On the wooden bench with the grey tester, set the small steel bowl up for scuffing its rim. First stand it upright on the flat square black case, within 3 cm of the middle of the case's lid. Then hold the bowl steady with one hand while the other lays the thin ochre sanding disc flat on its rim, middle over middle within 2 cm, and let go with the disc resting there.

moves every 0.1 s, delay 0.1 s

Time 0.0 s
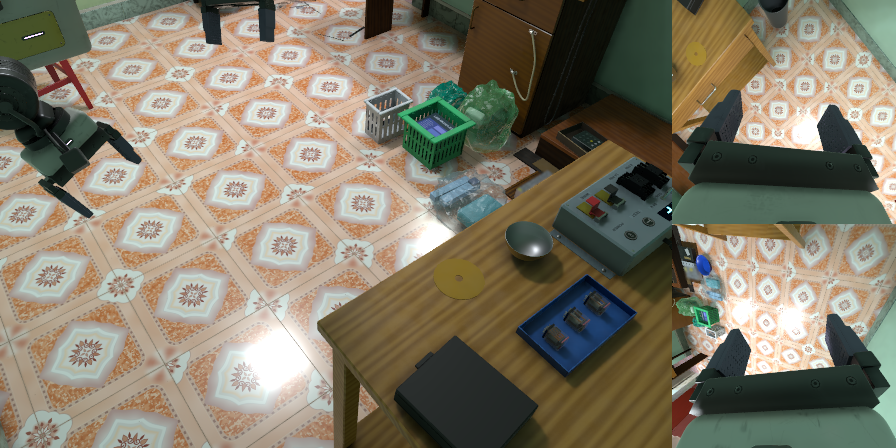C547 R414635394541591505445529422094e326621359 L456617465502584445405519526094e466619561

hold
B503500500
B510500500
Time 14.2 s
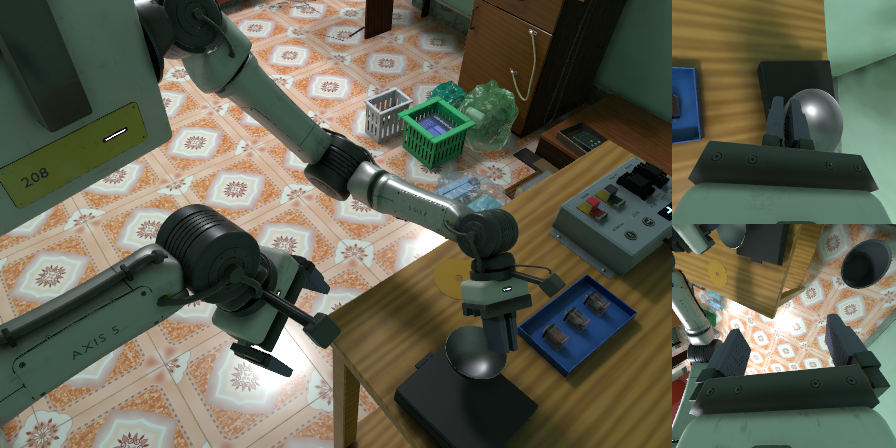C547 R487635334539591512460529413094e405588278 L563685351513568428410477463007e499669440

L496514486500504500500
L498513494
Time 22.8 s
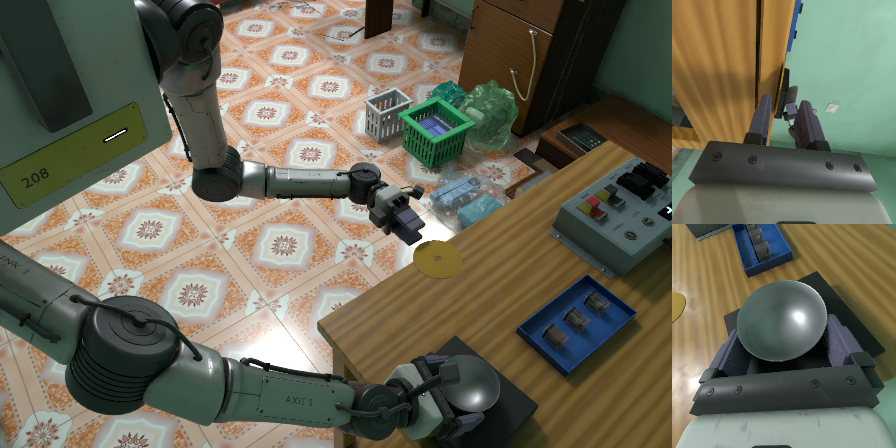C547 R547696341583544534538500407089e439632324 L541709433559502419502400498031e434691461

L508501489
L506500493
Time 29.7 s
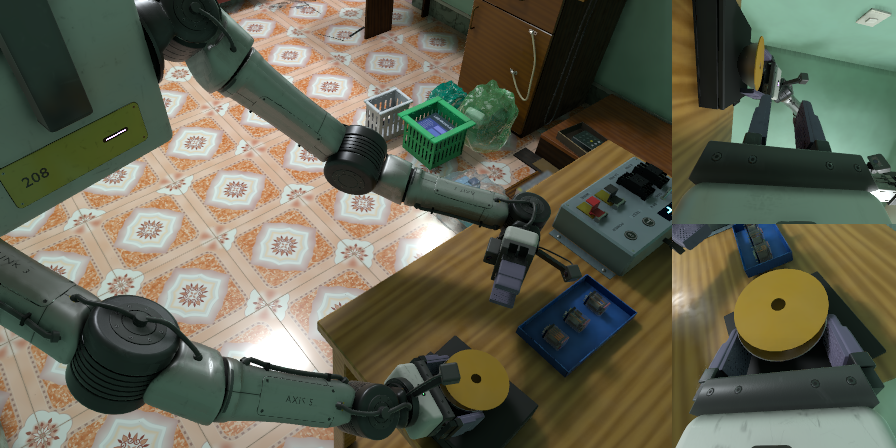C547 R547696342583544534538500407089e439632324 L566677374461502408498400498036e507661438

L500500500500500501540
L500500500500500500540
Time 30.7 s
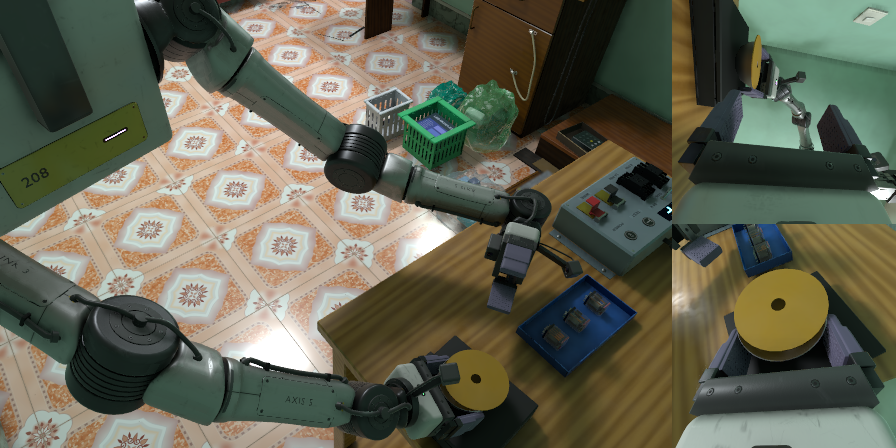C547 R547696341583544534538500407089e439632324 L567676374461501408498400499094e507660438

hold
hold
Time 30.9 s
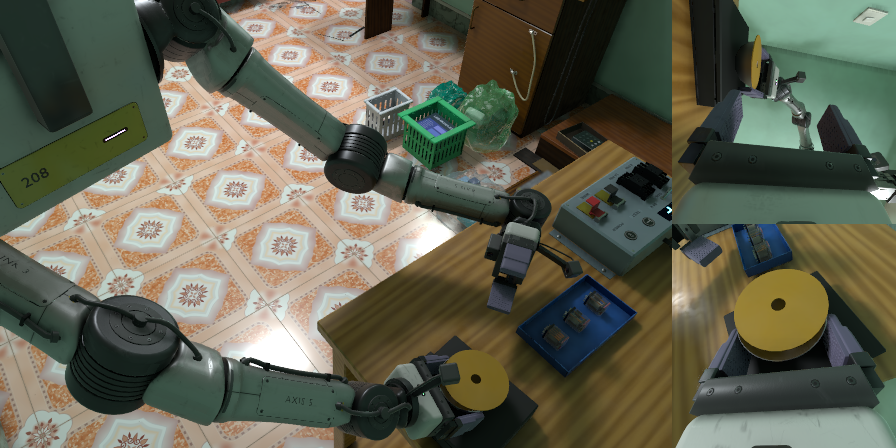C547 R546696341583544534538500407093e439632324 L567676374461501408498400499094e507660438

hold
R496498498
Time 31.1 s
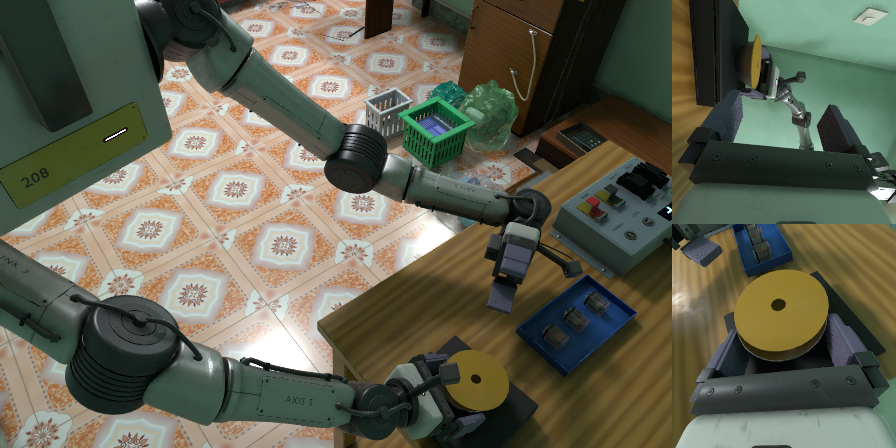C547 R547696341583544534538500407094e439632324 L567676374461501408498400499094e507660438

R489495495
R483490492
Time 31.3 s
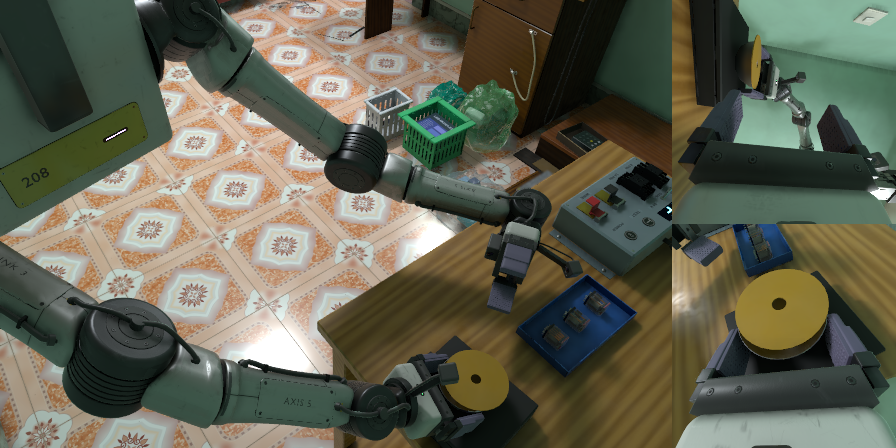C547 R546696341583544534538500407094e438632323 L567676375461501408498400499094e507660438

R478486491
R475479490
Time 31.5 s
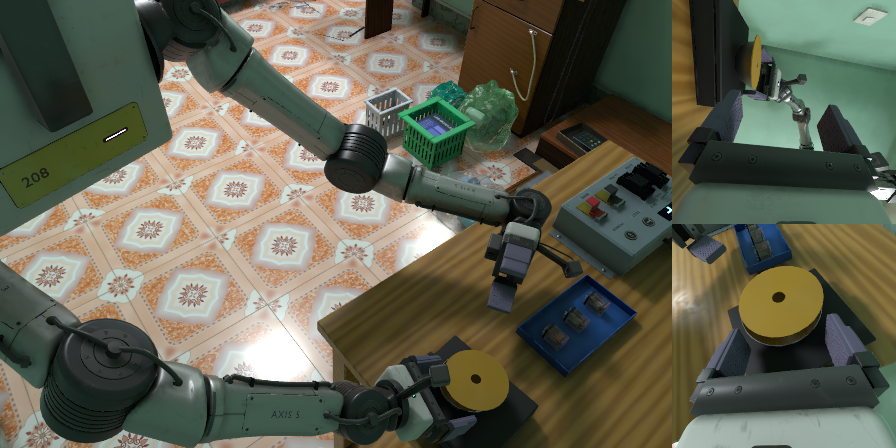C547 R542693339583544533537500407094e435631315 L567676374461501408498400499094e507660438

R472472489
R474471489
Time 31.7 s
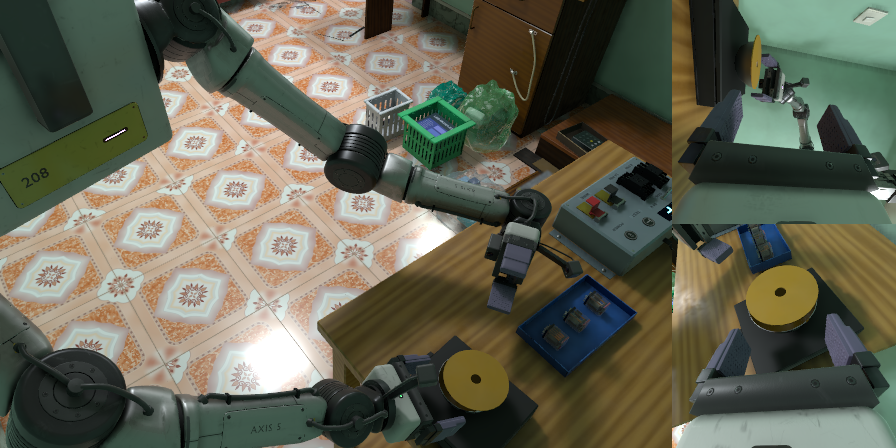C547 R536689337584544533537500407094e429631306 L567676374461501408498400499094e507660438

R479477491
R488486496
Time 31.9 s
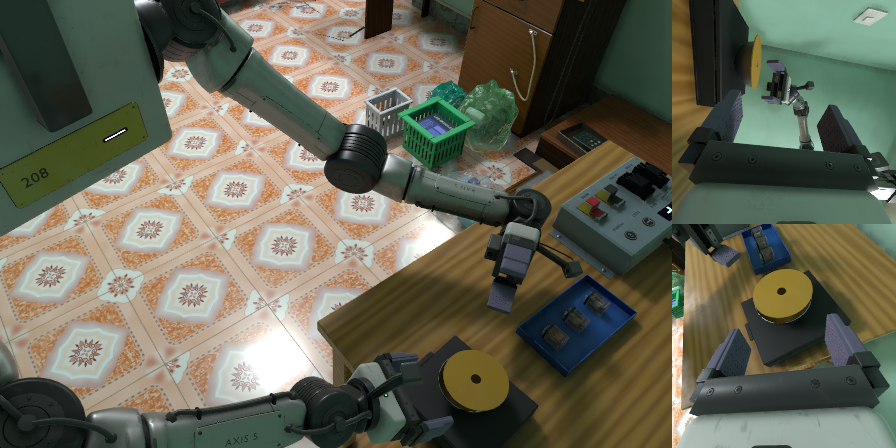C547 R531683335584544533537499407094e423629298 L566676374461501408498400499094e507660438

hold
hold
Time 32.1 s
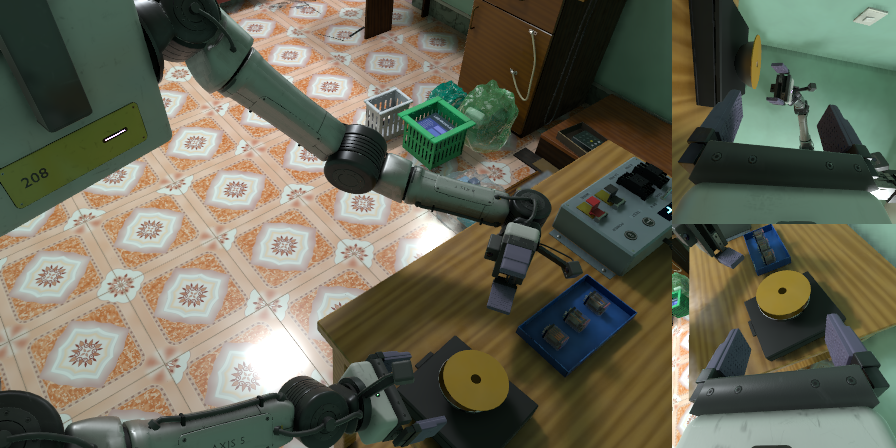C547 R529680334583544534537500407094e420628294 L566676374461501408498400499094e507660438

R500501500
hold
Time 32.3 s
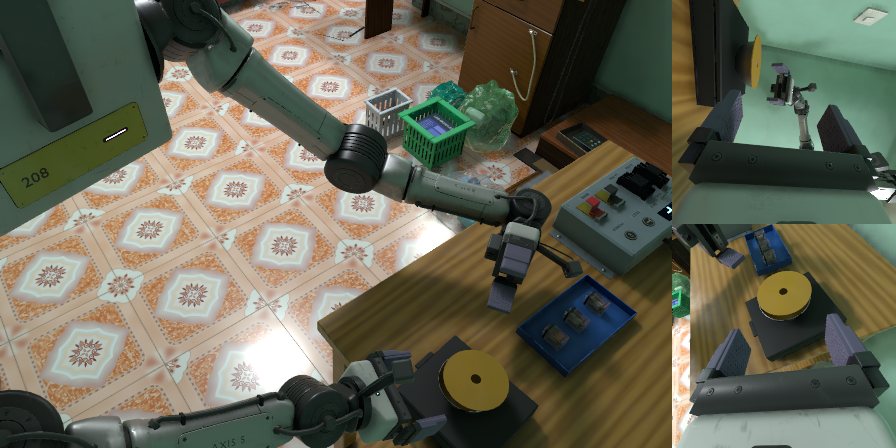C547 R529680334583544534538500407094e420628294 L567676374461501408498400499094e507660438

hold
hold
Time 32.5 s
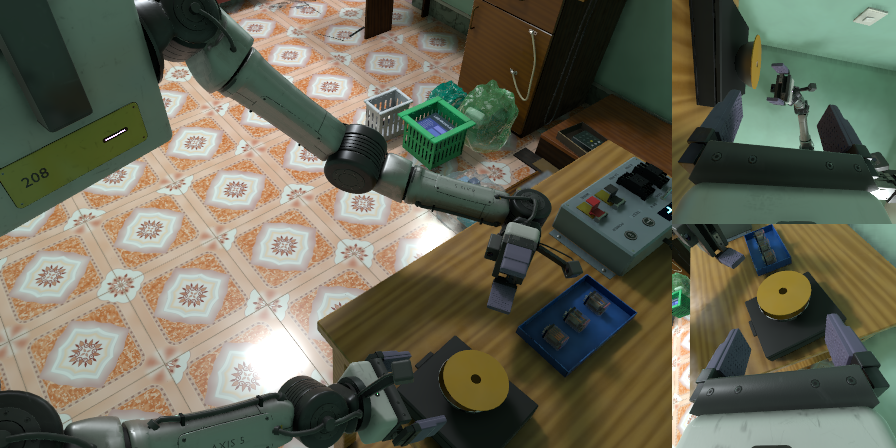C547 R529680334583544534538500407094e419628294 L567676374461501408498400499094e507660438

hold
hold
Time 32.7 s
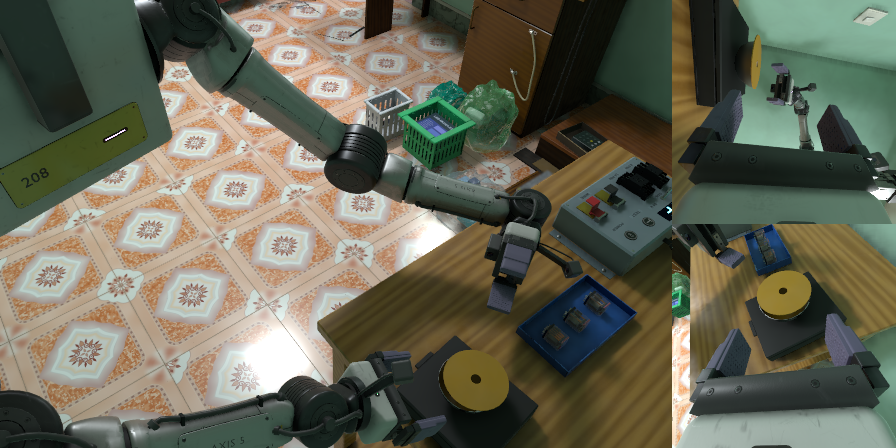C547 R529681334583544534538500407094e419628294 L567676374461501408498400499094e507660438

hold
hold
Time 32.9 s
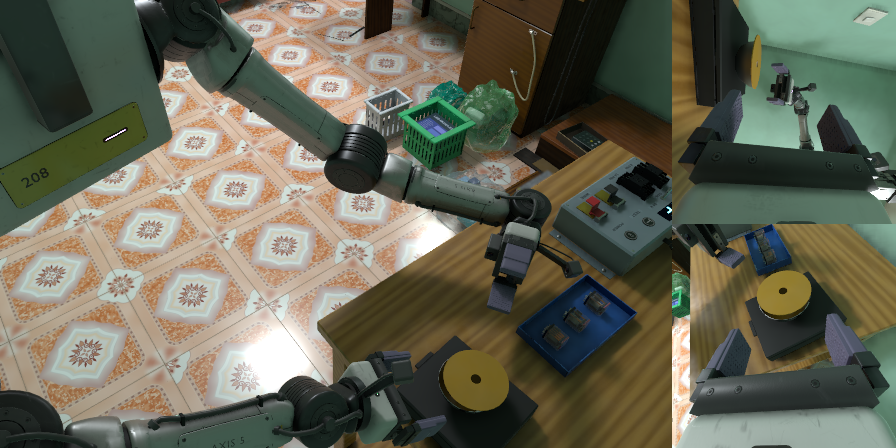C547 R529681334583544534538500407094e419628294 L567676374461501408498400499094e507660438

hold
hold
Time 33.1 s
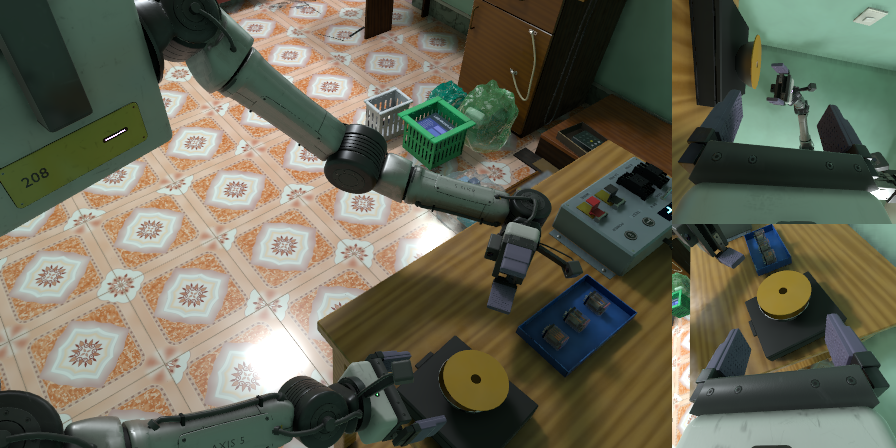C547 R529681334583544534538500407094e419628294 L567676374461501408498400499094e507660438

done
